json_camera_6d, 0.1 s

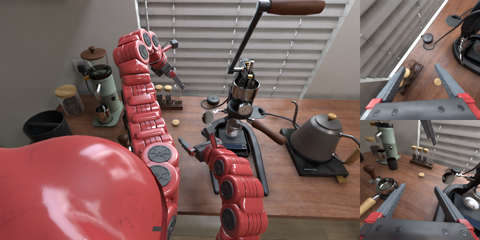R 45 60 696, -36 -27 90, 92 -26 29, 80. L -18 -167 830, 41 33 85, 60 61 -52, 80. Camera 637, 0 -73 -69
{"right": {"position": [0.045, 0.060, 0.696], "rotation": [-0.157, -0.928, -0.337, 0.921, -0.261, 0.289], "gripper": 0.080}, "left": {"position": [-0.018, -0.167, 0.830], "rotation": [0.690, -0.722, -0.052, 0.598, 0.609, -0.521], "gripper": 0.080}}

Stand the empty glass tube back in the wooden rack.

{"right": {"position": [0.046, 0.060, 0.696], "rotation": [-0.157, -0.928, -0.337, 0.921, -0.260, 0.289], "gripper": 0.080}, "left": {"position": [-0.020, -0.167, 0.824], "rotation": [0.691, -0.721, -0.051, 0.594, 0.607, -0.528], "gripper": 0.080}}
